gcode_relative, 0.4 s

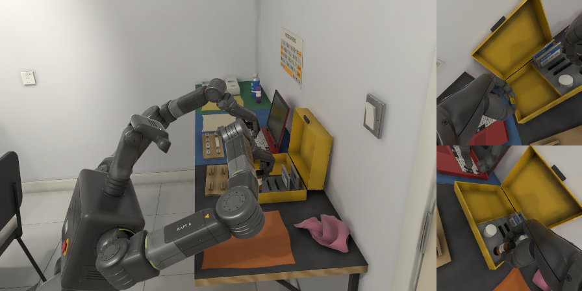R 624 -2 87, 0 0 -100, 96 27 0, 17, tips 15 28 125, 24 59 126, 7 60 125, -10 43 56, -22 42 51. L 676 199 143, 4 -1 -100, -95 32 -4, 14, tips 15 -33 124, 24 -61 125, 6 -62 125, -10 -40 66, -21 -39 60. Base. Camera 140 -999 713, 30 86 -41, 94 -35 -5

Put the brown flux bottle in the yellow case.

T1 G91 G1 X0.6 Y-0.2 Z-1.2 A0.0 B0.0 C0.0 S2.1
T1 M100 (thumb) -0.3 -1.0 0.1
T2 G91 G1 X0.1 Y-0.4 Z0.0
